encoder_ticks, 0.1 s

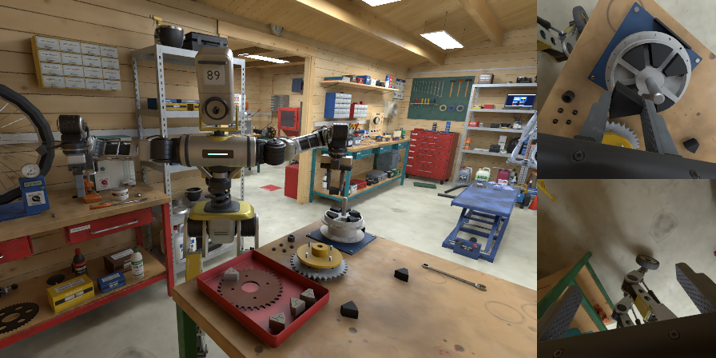R joints 105 106 -78 124 -79 114 80, 242 -443 212, 1 0 -100, -86 -50 0, 110. L joints 77 125 -59 132 -71 99 -17, 181 444 202, 0 1 -100, 46 89 1, 35. Torso joints 418. Base. Camera 1182 96 500, -96 9 -26, 9 100 3
3245,3250,1156,3457,1155,3342,2957,110,2921,3471,1373,3549,1235,3179,1856,35,418,0,0,2048

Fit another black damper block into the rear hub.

3245,3250,1157,3458,1155,3342,2957,110,2922,3477,1369,3557,1240,3176,1854,1,418,0,0,2048
